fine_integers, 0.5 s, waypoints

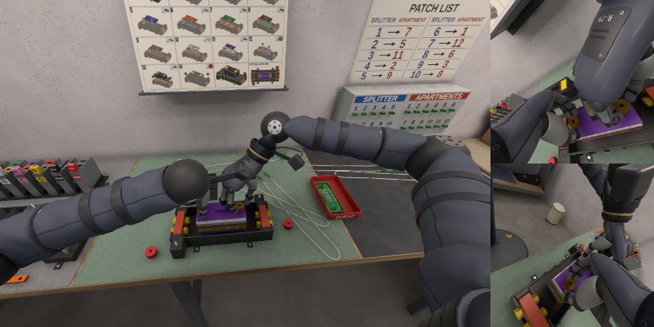R 462 -140 100, 0 0 -100, -15 99 0, 22, tips 15 29 124, 24 66 125, 6 65 125, -10 40 66, -21 39 59. L 486 -42 100, 0 -1 -100, -100 2 0, 21, tips 15 -29 124, 24 -64 125, 7 -65 125, -10 -40 66, -21 -39 60. Base. Head -20 39. Camera 132 -31 518, 73 -27 -63, -35 -94 0
46237,-13969,9997,-2366,31309,73,2152,1519,2912,12403,2415,6597,12521,636,6530,12508,-981,4003,6614,-2117,3914,5937,48583,-4216,9967,21937,-22412,36,2063,1510,-2907,12426,2420,-6429,12528,668,-6511,12528,-950,-4036,6565,-2138,-3901,5961,0,0,0,-3565,6750

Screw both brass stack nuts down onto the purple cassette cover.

46130,-13972,9980,5993,30795,-48,365,1587,3662,12221,2313,6122,12439,640,6214,12396,-981,4003,6365,-2117,3913,5737,48583,-4005,9901,15268,-27458,-93,116,1623,-4623,11929,2242,-5551,12311,557,-5636,12248,-950,-4036,6315,-2088,-3901,5712,-9,-1,2,-3562,6749
